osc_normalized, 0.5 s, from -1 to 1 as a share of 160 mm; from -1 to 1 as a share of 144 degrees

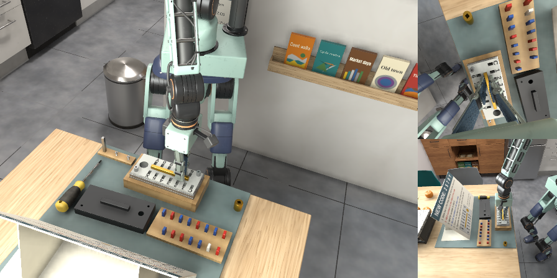R 457 -18 87, -1 0 -100, 94 -35 -1, 8. Base. Camera 1155 -16 864, -73 6 -68, 0 100 9

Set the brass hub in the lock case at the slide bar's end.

[0.004, 0.018, 0.079, 0.001, -0.001, -0.005, 0.66, 0.000, 0.000, 0.000]
